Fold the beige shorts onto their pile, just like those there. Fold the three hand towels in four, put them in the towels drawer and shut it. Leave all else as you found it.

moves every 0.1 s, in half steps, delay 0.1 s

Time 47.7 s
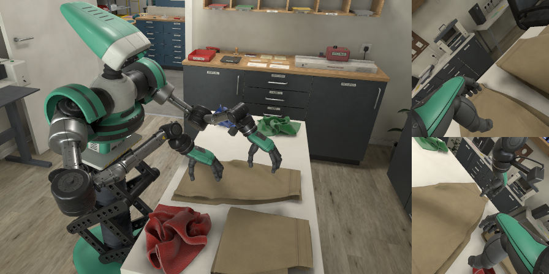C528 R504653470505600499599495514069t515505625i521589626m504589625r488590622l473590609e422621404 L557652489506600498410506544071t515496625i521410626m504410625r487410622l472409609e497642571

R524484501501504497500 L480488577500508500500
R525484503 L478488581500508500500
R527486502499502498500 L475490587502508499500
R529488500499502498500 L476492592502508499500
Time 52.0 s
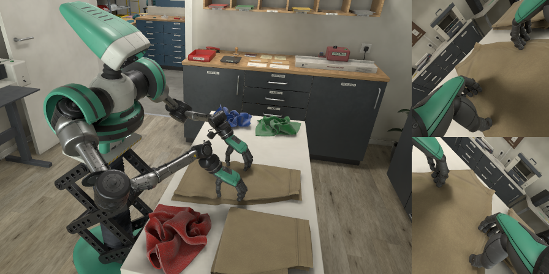C528 R527680477502600500600498496059t514509624i521582626m504583625r488578622l472581609e439632420 L540679527502600500410502544065t515493624i521414626m504414625r487413622l473412609e473652608

Rt503529495i500486498m500492498l500499500 Li500504500m500505500l500504500
Rt503535492i500482497m500489498r500497500l500497500 Li500504500m500505500r500505500l500504500
Rt503528492i499484497m500488498r500493500l500493500 Lt501495500i500504500m500505500r500505500l500504500
Rt502517495i499486497m500489499r500491500l500491500 Li500505500m500505500r500505500l500504500
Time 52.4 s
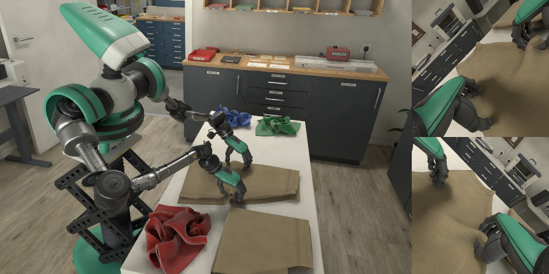C528 R527680477503600500600497497012t517542618i521566623m504572623r488575622l472577609e438633420 L540679527502600500410502544059t514492624i521418626m504419625r487419622l473418609e473652608

Rt501510497i500488497m500490499r500491500l500491500 Li500505500m500505500r500505500l500504500
Rt501509497i500488497m500492499r500492500l500493500 Lt501494500i500505500m500505500r500505500l500504500
Rt501511496i500487497m500492499r500493500l500494500 Li500505500m500505500r500505500l500504500
Rt501512495i499487497m500492499l500495500 Lt501494500i500506500m500505500r500506500l500504500
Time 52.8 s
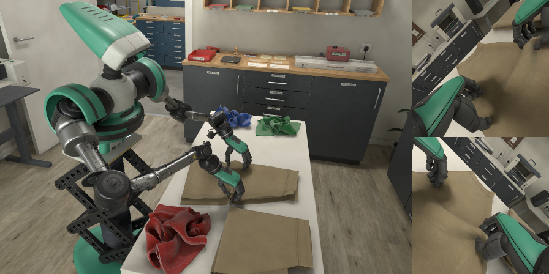C528 R527680477503600500600497497006t517543619i521563624m504565624r488564622l472567609e438633420 L540679527502600500410502544053t515491624i521423626m504424625r487425622l473423609e473652608

Rt501513494i499486496m500492498r500496500l500496500 Lt500494500i500506500m500505500r500506500l500504500
Rt501514494i499485496m500491498r500497500l500497500 Lt500493500i500506500m500505500r500506500l500504500
Rt501515494l501497500 Li500507499m500505500r500506500l500504500
Ri500484495m501491497r500498499 Lt501493500i499507499m500505500r500506500l500504500
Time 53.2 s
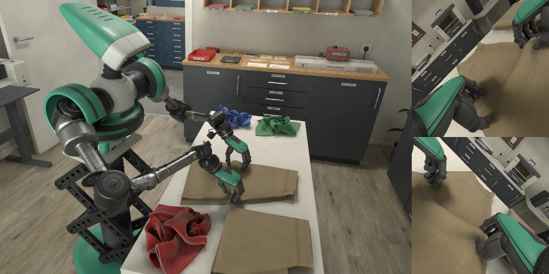C528 R528680477503600500600497497005t517543620i520562625m503564625r488560622l472562609e438633420 L540679527502600500410502544045t514489624i522428626m504429625r487433622l473428609e473652608

Rt501517493i500483495m501490497r500497499l500497500 Lt501493500i499507500m500505500r500506500l500505500
Rt501517492i499483494r500497500 Lm500505500r500506500l500505500
Rt501518492m500489497l500498500 Lt500493500i500506500m500506500r500506499l500505500
Rt501519491i499482493m500489496r500498500l500498500 Lt500493500i500507499m500506499r500506499l500505500
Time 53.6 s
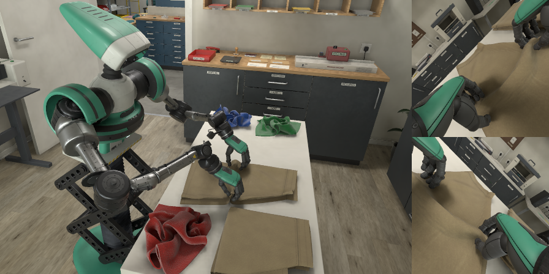C528 R528680477504600500600496497004t517543620i521561625m504563626r488557622l472559609e438632420 L540679526503600499410503544037t515485624i521433626m504434626r487440622l473434609e473652608

Rr500498500 Lt500493500i500508499m500506499r500506500l500505500
Rm501489496r500498500 Lt500493500i500507499m500506499r500505500l500505500
Rl500499500 Lt500493500i500506500m500505500r500505500l500505500
Rt502520491 Lt500493500i500506500m500504500r500506500l500506500
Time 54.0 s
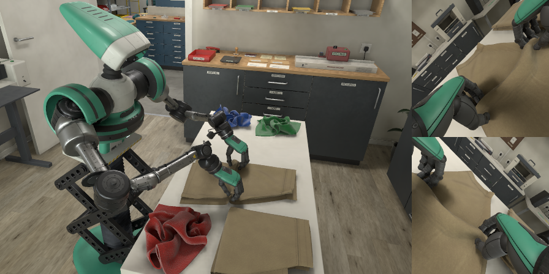C528 R528680477504600500600496497004t517543621i522561625m504562626r488556622l472557609e438632420 L540679526502600499410502544026t515481624i521440626m504440625r487447622l472441609e473652608

Lt500492500i500506500m500505500r500505500l500506500
Lt500491500i500508499m500505500r500505500l500506500
Ri498481493m501489495r500499500 Lt500491500i500508499m500505500l500506500
Lt500496500i499508499m500506500
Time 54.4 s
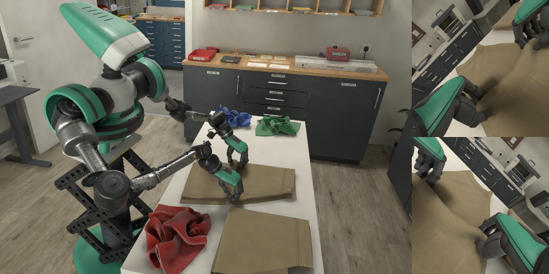C528 R528680477504600500600496497004t517543621i522562625m504562626r488555622l472557609e438632420 L540679526503600499410503544017t515477625i522446626m504445626r487452622l472448610e473652608

Rm501488495l500499500 Li499508498m500506499
Lm500506499
Rt501520490 Lt500492499i500502499m500502499
Lt502479495i499508497m500504498
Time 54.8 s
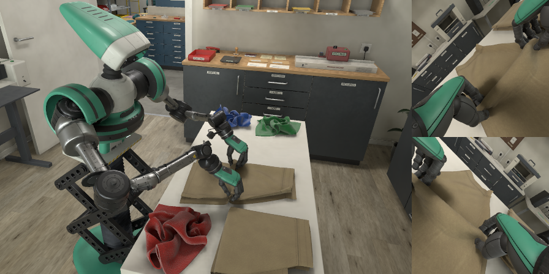C528 R528680477504600500600496497004t517543621i521561626m504562626r488555622l472556609e438632420 L540679526503600499410503544012t515477625i521451625m504449626r487453622l472451610e473652608

Lt503467490i498514494m501507496
Lt504461485i498517492m501510495
Lt504463485
Lt504463485m500507497
